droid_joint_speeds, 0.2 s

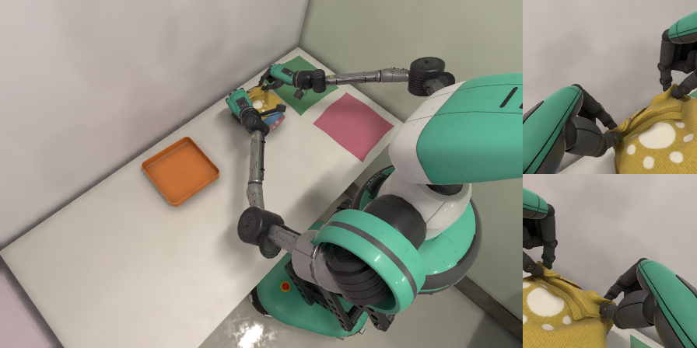R joints 67 54 -88 87 -11 -15 103, 647 -211 112, 46 28 -84, 86 12 50, 0, tips 16 42 124, 16 58 126, 7 45 63, -10 43 56, -22 42 50. L joints 47 7 -56 70 -6 -33 61, 649 -93 109, 43 -33 -84, -85 17 -50, 0, tips 16 -38 125, 16 -54 126, 6 -45 63, -11 -43 56, -22 -42 51. Torso joints 278. Base. Camera 129 458 992, 26 -39 -88, -71 -69 10

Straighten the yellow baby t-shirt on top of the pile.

[0.04, -0.06, -0.02, -0.11, 0.04, 0.05, -0.02, 1.00, 0.000, 0.000, 0.000, 0.000, 0.000, 0.000, 0.000, 0.000, 0.000, 0.000, 0.000, 0.000, 0.000, 0.000, 0.000, 0.06, -0.03, 0.00, -0.12, 0.05, 0.06, -0.03, 1.00, 0.000, 0.000, 0.000, 0.000, 0.000, 0.000, 0.000, 0.000, 0.000, 0.000, 0.000, 0.000, 0.000, 0.000, 0.000, 0.000, 0.000, 0.000, 0.00]
